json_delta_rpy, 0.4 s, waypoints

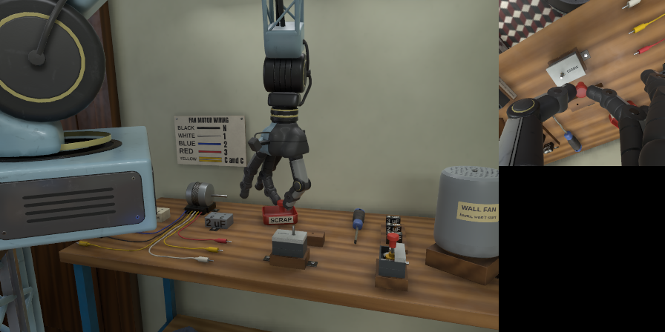R 457 258 144, -3 5 -100, -44 90 6, 13, tips 0 -20 174, 30 95 176, 0 16 176, -30 107 171. Base. Camera 170 -516 403, 26 94 -21, 96 -27 -3

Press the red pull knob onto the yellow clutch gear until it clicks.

{"arm": {"position": {"x": 15.3, "y": -33.9, "z": -13.9}, "rotation": {"roll": -0.4, "pitch": -0.2, "yaw": -0.8}, "grip": 0.00, "thumb": {"thumb_x": 0.0, "thumb_y": 30.0, "thumb_z": -15.3}, "index": {"index_x": 0.0, "index_y": 0.5, "index_z": -0.7}, "middle": {"middle_x": 0.0, "middle_y": -42.6, "middle_z": -26.4}, "ring": {"ring_x": 0.0, "ring_y": -0.3, "ring_z": 0.2}}, "base": {"forward": 0.3, "left": 0.0, "turn_left": 0.0}}
